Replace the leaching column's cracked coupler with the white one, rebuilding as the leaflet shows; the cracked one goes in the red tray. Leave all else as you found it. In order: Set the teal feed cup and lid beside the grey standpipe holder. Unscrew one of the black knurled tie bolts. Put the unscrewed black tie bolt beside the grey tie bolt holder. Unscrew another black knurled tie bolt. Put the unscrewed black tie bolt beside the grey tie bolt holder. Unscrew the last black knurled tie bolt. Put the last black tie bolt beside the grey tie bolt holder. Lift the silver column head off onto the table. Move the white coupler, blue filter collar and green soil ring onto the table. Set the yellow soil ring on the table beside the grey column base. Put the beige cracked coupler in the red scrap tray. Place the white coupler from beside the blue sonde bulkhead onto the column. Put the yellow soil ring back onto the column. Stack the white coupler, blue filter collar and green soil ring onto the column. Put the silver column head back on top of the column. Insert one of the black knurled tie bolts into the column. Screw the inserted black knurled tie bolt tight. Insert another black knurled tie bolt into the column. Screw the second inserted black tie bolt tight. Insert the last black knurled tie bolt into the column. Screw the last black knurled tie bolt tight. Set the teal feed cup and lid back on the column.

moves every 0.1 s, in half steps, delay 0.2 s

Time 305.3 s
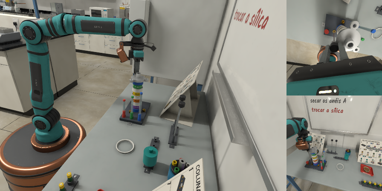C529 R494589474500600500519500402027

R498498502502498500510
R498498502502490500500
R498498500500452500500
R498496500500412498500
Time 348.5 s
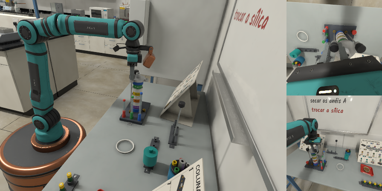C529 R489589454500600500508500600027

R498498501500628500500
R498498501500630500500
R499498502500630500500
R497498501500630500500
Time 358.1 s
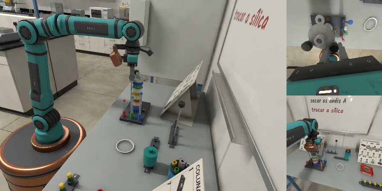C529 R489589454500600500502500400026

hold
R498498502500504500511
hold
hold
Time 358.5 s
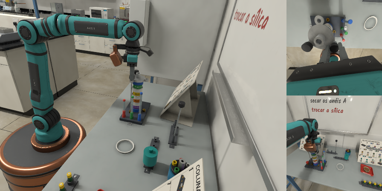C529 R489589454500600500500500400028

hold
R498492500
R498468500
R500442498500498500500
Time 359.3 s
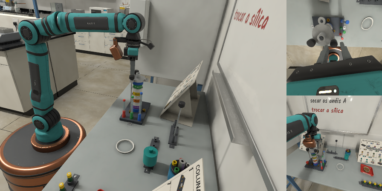C529 R490579453500600499503499400037

R558498440489406494500
R562508437489402495500
R565514436487400494500
R568514435487400494503
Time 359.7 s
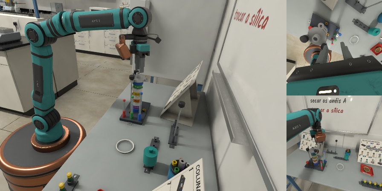C529 R500575444504600496549494413040

R567516434488400492500
R566514435488402494500
R567516435485402497500
R567514433480402497503
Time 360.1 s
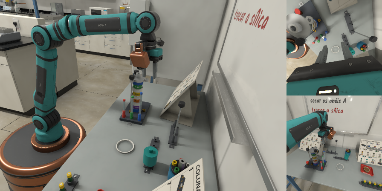C529 R512578432511599494590488459043

R566514434477402498500
R565514433476402499500
R566514433474404499500
R567514434475404499503
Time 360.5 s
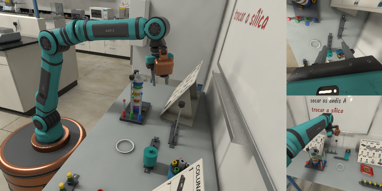C529 R524581420516598491597486520046

R567514436477404498500
R564514440477408499500
R552510450480424498500
R538506464484444500500
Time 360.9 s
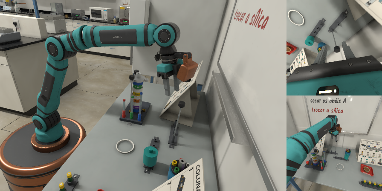C529 R536584408523597488568493573049

R522500482492468498500
R508500494
R500496500499496498500
hold
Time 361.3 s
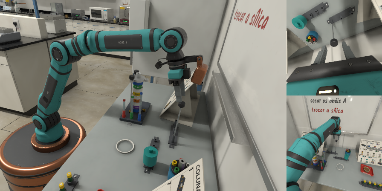C529 R543586401527596488541500591049

hold
R501514502
R504530500
R506542499
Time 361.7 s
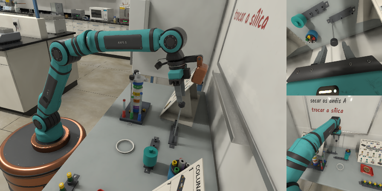C529 R543585401527596488540500592049

R506540499
R503524501
hold
hold
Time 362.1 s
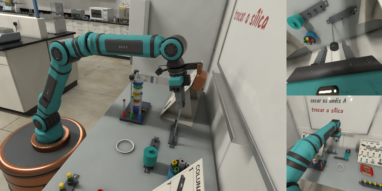C529 R545593401527596488540500592049

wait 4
R498496505
hold
hold
hold
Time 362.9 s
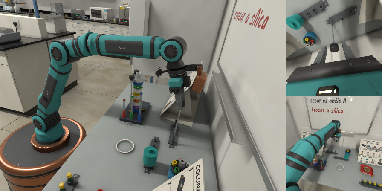C529 R545593401527596488540500592049

R498496501500500500470
hold
hold
R499498503
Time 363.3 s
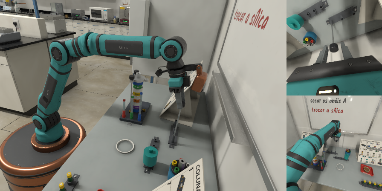C529 R545593401527596488540500592030

R499494503
R499470503500500500492
R497442503
R497416503
R494406507
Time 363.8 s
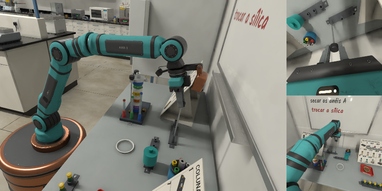C529 R545592401527596488540500591026

R483406527500498500500
R468410551499494498500
R452414576499492498500
R444418589499490498500
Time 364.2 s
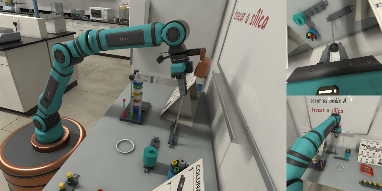C529 R544577402527596489540499592026

R444424594500490500500
R443424595500490500500
R442424596500490500500
R441424595499490498500
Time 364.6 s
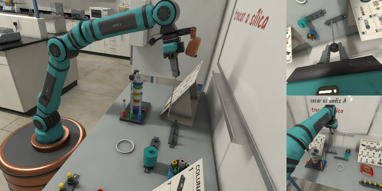C529 R535563416529595490535500594026

R439426595499488498500
R440424595499488498500
R441422595500488500500
R441424593500490500500
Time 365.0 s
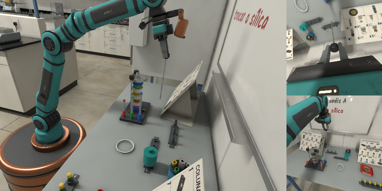C529 R525550433530595491529500596026

R442426594502490499500
R444432590501490498500
R456466569
R473502545500494500500
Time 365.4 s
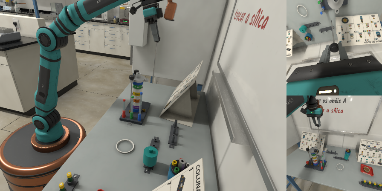C529 R515536450531595493522500597026

R485518519
hold
R496500501
hold
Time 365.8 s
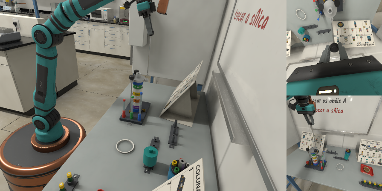C529 R509534460531595494518500598026

hold
hold
hold
R496498499
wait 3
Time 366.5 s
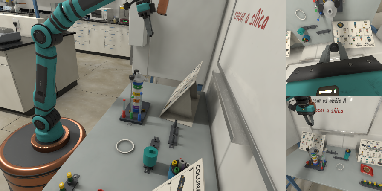C529 R509534460531595494518500598026

hold
R498502502
R498504502
R497508505
R496508503
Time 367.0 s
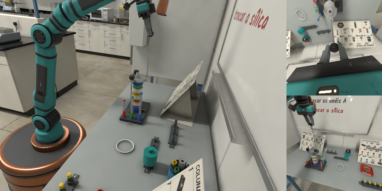C529 R509535460531595494518500598026

R498510502
R498508500
R498510500
R498510500
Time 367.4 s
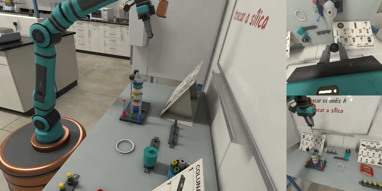C529 R509537460531595494518500598026

R498510500
R498508500
hold
R496500501
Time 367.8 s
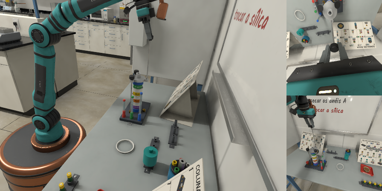C529 R509539460531595494518500598026

hold
hold
R498522500
R498548500
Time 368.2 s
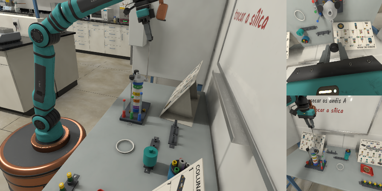C529 R509540460531595494518500598026

R498574500
R496584499
R498590498
R496592499
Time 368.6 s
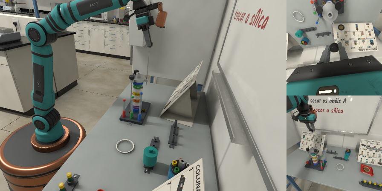C529 R509549460531595494518500598026

R498592500
R498592500
R496592501502500500500
R496590501
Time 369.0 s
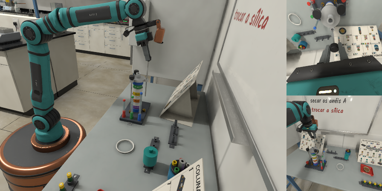C529 R509566460531595494518500598026

R496578499
R498558498
R498532500
R498512500
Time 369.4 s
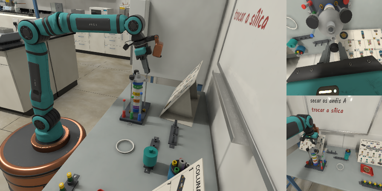C529 R509582460531595495518499598026

hold
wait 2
R498502500
R498506500
R498510500
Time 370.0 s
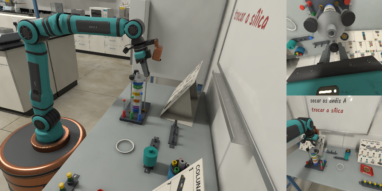C529 R509585460531595495518499598026

R498510500
R498510500
R498508500
R498506500
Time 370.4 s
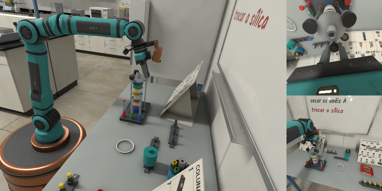C529 R509587460531595495518499598026

R498498500
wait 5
R498498500500500500511
hold
hold
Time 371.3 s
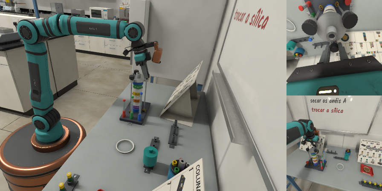C529 R509588459531595495518499598026

hold
R498496500500498500500
R498496502499488508500
R498498502499478518500
R500500500498470525500
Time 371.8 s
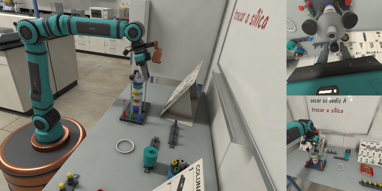C529 R509588459531595495517499598037

R498500500499468528500
R496498500500466528500
R496498500501468528500
R498498500499468526500
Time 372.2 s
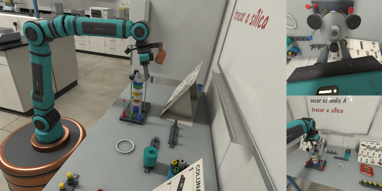C529 R509588460517599499500501600037

R498498500498472524500
hold
hold
hold
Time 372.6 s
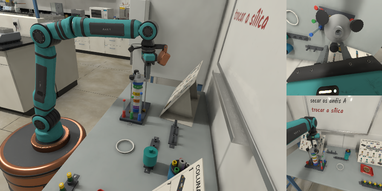C529 R509588459502600500480501598037

R498498502502500500500
hold
hold
R498496500500500500481
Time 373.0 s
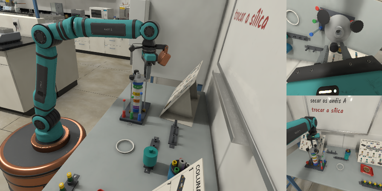C529 R509588460500600500479500598037

hold
hold
hold
R498496502500510500500
R498496502500548500500
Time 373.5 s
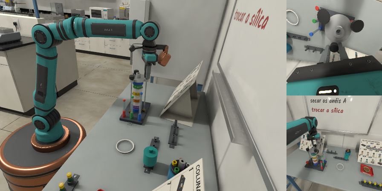C529 R509588459500600500479500598026

R498496502500590500500
R498496502500618500500
R496496502500628500500
R496496501500628500500
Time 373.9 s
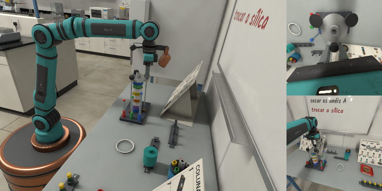C529 R509588459500600500514500599026

R496496502500630500500
R497498502500628500500
R496498502500628500500
R496496502500628500500
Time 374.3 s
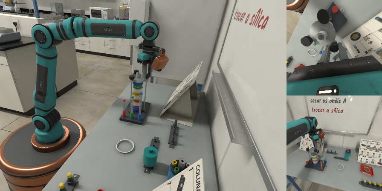C529 R509588459501600500581500559026

R497496501500630500500
R498496502500630500500
R498496502500628500500
R497496503502628499500
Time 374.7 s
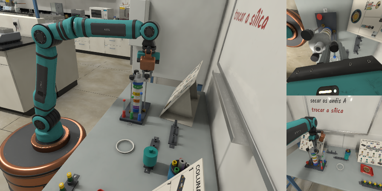C529 R509588459500600500598499482026

R496496502502628499500
R497496503500630500500
R499496502502620501500
R497496501502580501500
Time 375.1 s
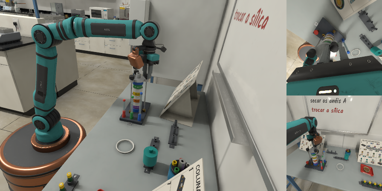C529 R509588459500600500556499417026

hold
R498496502
R498496502500502500500
hold
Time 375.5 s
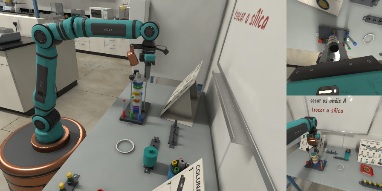C529 R509589459500600500514500401026

hold
R498496502502498500510
R498496502502490500500
R498496502500454500500
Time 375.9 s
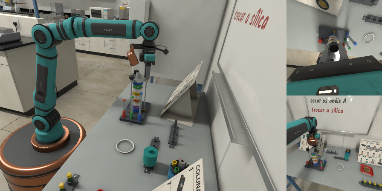C529 R509589459500600500513500401026

R498498500500412500500
R498500500500382500500
R497498501500372500500
R497498501500370500500
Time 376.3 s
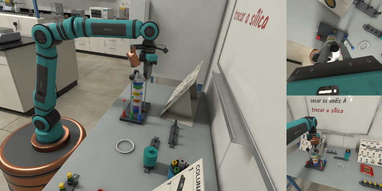C529 R509588460500600500546500411036

R499498501499370499500
R498498501499372498500
R498498501499372498500
R496496501500372500500
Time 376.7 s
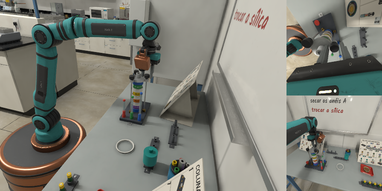C529 R509588460500600500596500472036

R498498500500370500500
R498498500500372500500
R497498501500372500500
R497496500500372500500
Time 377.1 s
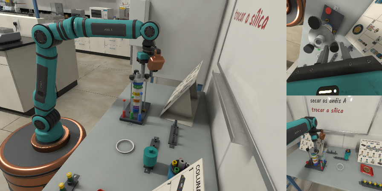C529 R509588460500600500587500550036

R497496500500370500500
R497498499502370499500
R498498501502372499500
R498498500500372500500
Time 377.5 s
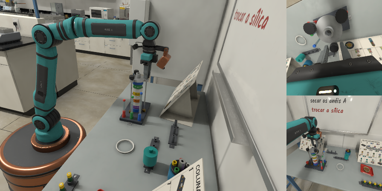C529 R509588460500600500524500597036

R498498500500372500500
R498498499500370500500
R497498501500370500500
R497496500500370500500
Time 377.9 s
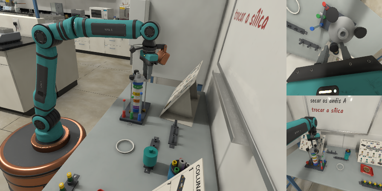C529 R509588460500600500447500585036

R498496501500372500500
R498498501500372500500
R498498501500372500500
R498498500500372500500
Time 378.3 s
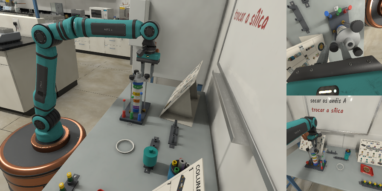C529 R509588460500600500402500520036

R498496500500372500500
R498498499500370500500
R497498501500378500500
R497498500500416500500
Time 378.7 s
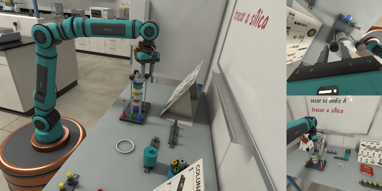C529 R509588460501600500417500444036

R498498501498458501500
hold
hold
R498496501500502500500
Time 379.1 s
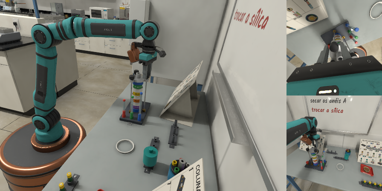C529 R509588460500600500453500412036

R497496499500502500482
hold
R498498501502510499500
R498498501500546500500
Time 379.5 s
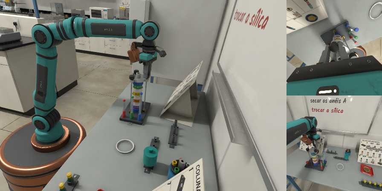C529 R509588459500600500452500412027

R498498501500588500500
R498498501500618500500
R499498501500628500500
R497498500500630500500
